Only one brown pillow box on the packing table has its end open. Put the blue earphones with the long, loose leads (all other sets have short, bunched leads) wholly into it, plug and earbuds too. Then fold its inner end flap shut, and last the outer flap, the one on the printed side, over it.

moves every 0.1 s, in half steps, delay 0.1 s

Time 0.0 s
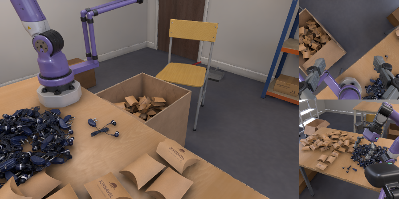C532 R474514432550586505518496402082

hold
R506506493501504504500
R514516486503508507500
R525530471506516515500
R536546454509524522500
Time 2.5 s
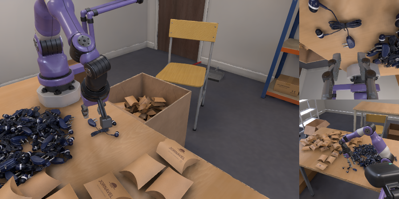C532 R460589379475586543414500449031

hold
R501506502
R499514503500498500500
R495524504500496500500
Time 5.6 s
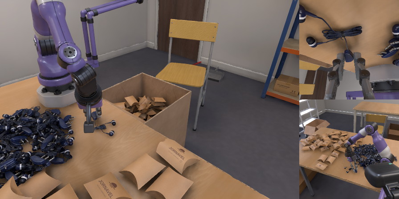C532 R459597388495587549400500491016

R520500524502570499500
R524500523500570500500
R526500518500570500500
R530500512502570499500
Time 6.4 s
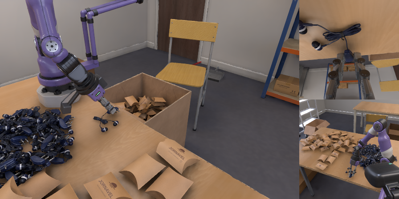C532 R471597395542587527445500583016

R535500486500570500500
R537500484502570499500
R538500477502570499500
R542498469500570500500
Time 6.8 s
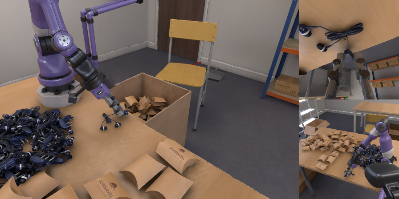C532 R479597392550587503495500600016

R542498464500568500500
R540498461500566500500
R543500455500556500500
R545500450500546500500
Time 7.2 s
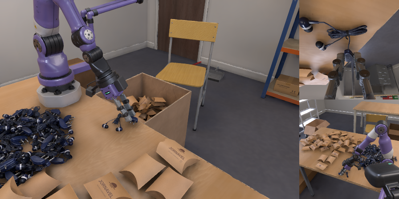C532 R488596384545587479543500590016

R548500447500538500500
R546502448500532500500
R536502456500524500500
R526500468500516500500
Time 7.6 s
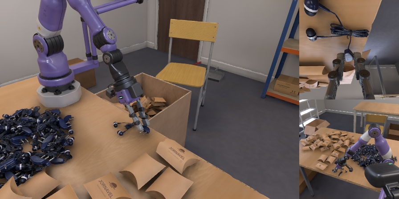C532 R498597372538587467566500575016

R512500482500510500500
hold
hold
R506502493
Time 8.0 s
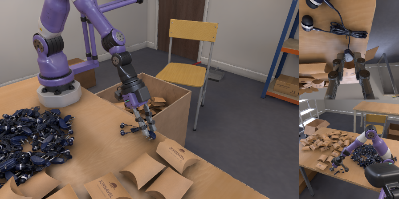C532 R501597369536587465571500571016

R513504484
R517504478
R521502477
R522500474
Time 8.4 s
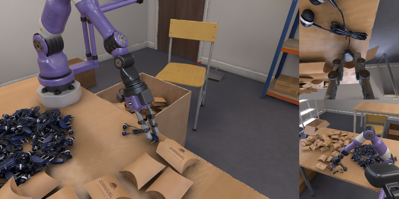C532 R504597366535587465571500571016

R518500476
R514500482
R510500487
R506502493
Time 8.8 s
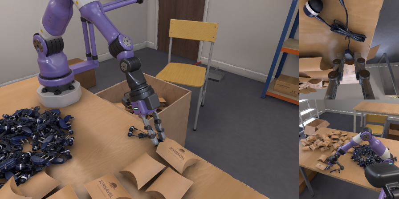C532 R508597361535587465571500571016

R503504497
R500504500
R500504500500498500510
R500502500500498500507
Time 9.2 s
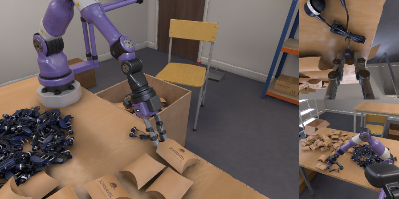C532 R508598360536587465570500571016

hold
hold
hold
hold
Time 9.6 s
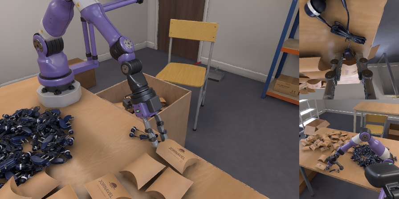C532 R508598360536587465570500572023

hold
hold
R497490503
R494480507500498500500
R488474509500484500500
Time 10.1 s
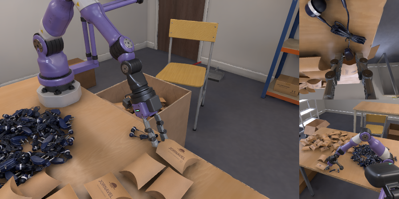C532 R508597361536587466570500572023

R481476512500466500503
R472486515500444500503
R465496516500426500500
R463500516500416500500
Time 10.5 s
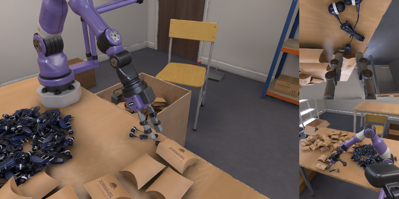C532 R503593364545587479543500590023

R463502516500414500504
R470504512500430500500
R479502508500450500500
R487502505500472500500
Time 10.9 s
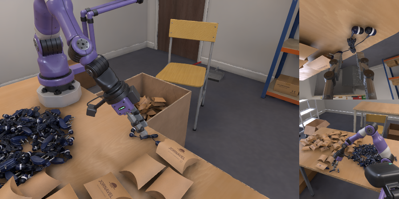C532 R496593367550586506488500599027

hold
hold
hold
hold
hold
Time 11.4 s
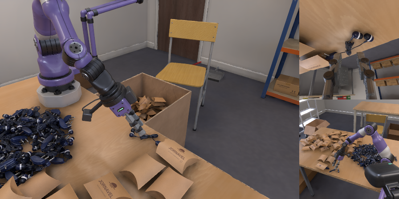C532 R495593367549586510480500598027

R500508500
R502516499
R502524499
R500526500
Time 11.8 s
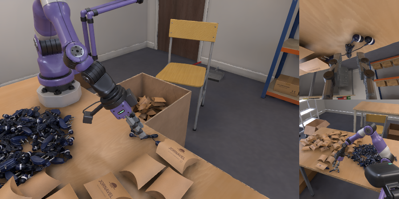C532 R495596367549586510480500598027

R500520500
R500512500
R500506500
hold
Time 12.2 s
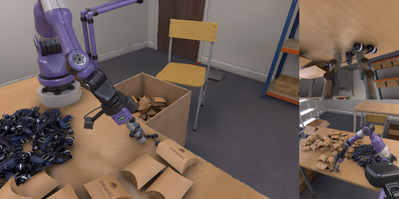C532 R495600367549586510480500598027

hold
R500500500500500500473
hold
hold
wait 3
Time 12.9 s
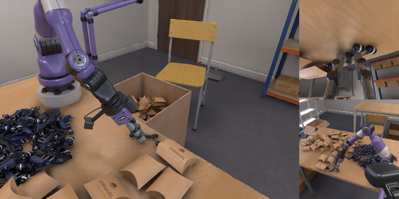C532 R495600367549586510480500598017

hold
hold
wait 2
R501498504500514500500
R504498509500530500500
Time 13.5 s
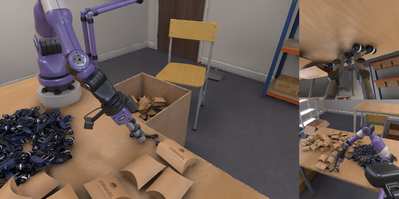C532 R495600368550586508484500599016

R506498515500544500500
R507496519500556500500
R510494520500562500500
R514496518500564500500
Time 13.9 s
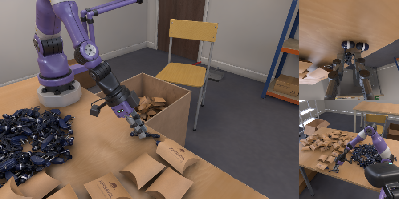C532 R497599371549586487525500597016

R518498514503564501500
R521498511502564499500
R523498508500564500500
R524498506500562500500
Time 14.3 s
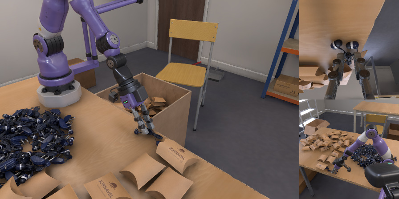C532 R501598374537587466567500574016

R525498503500556500500
R523498498499548498500
R520500490499528498500
R514500482
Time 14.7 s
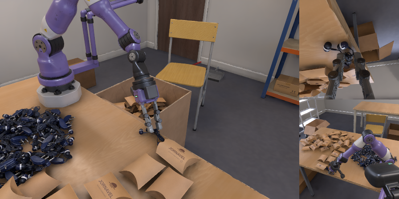C532 R506598373524586456588500547016

R512500476500492500500
R511500474500482500500
R510500475500478500500
R510500475500478500500
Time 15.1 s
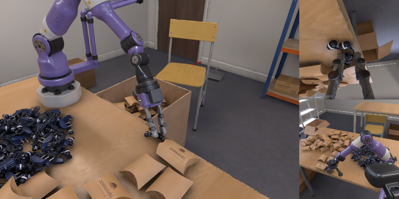C532 R509598368528587458583500556016

R510500477500480500500
R511500479500486500500
R509500484500490500500
R506500489500494500510
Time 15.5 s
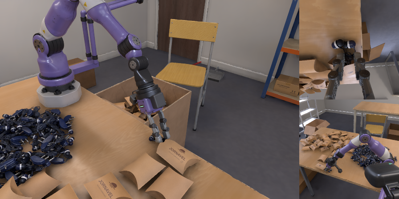C532 R511598363532587462576500565016

R504500494499498498506
hold
R500500500500500500500
hold
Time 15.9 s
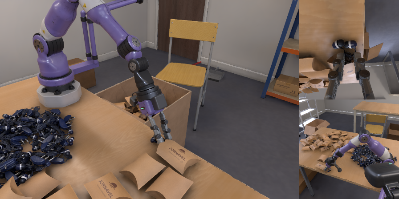C532 R511598362533586462575500566019

hold
hold
hold
hold
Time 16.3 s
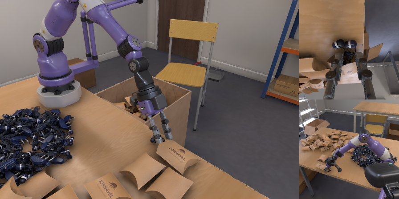C532 R511598362533587462575500566022

R497492503
R496482506500500500507
R495478504499500498500
R496478500497500497525
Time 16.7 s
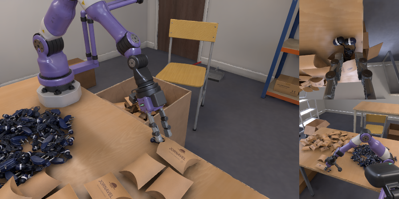C532 R511595363534586462575500566025

R502484489493500494500
R507492480490500491525
R511498472487500490500
R510500470487500490520
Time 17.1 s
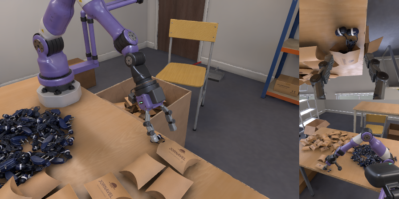C532 R512593359539581456575500566067

R508502476490500491500
R507500484493500494500
R503500492497500497500
hold
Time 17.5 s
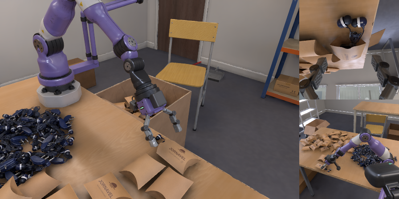C532 R513593355543577452575500566077

R500500500
hold
R502502499
R506510493
R510518487
R513524484
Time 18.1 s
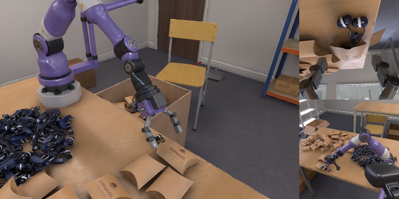C532 R514595354543577452575500566077

R514528486
R509524490
R503518497
R500510500
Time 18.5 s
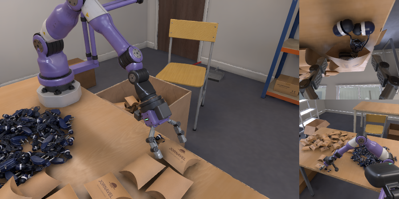C532 R517600352542577452575500566077

hold
hold
R500500500500500500488
hold
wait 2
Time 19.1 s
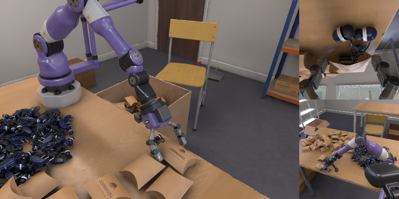C532 R517601352543577452575500566076

hold
hold
hold
hold
R500492504507496506500
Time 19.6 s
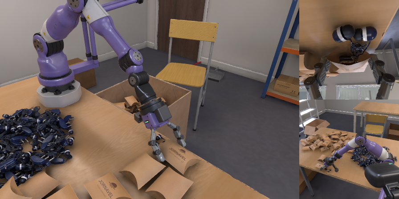C532 R517601352543577452575500566067

R497482510517490515500
R493472516522482524500
R489468521525472527500
R485472527520458524500
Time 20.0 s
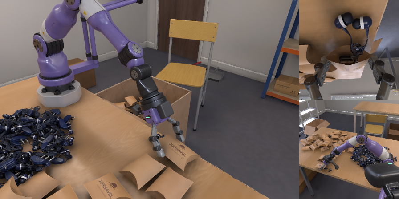C532 R515596354536587467567500574067

R480482531512446519500
R477490535506436510500
R472496539502428506500
R467498541501424504500
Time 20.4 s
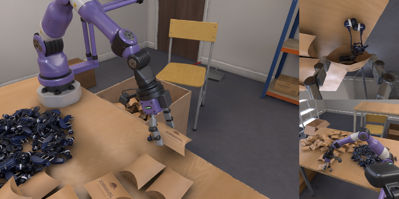C532 R511593362534593489530500595067

R465498542501424504500
R462498540500426504500
R460498539499426503500
R458500540499424503500
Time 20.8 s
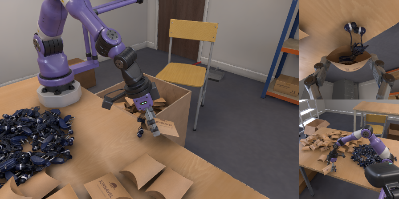C532 R503592371532594509473500596067

R454500537500428504500
R462500530500442504500
R473498519499458503500
R485500510500478500500
